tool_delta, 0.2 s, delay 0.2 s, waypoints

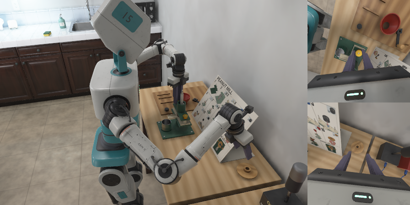R 354 743 725, 38 91 18, 42 0 -91, 60. L 116 775 1173, -1 100 0, 73 1 69, 25. Base. Camera 924, -2 56 83, 100 3 0

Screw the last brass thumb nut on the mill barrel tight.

R500500502 L499502500499500527514 B499500500
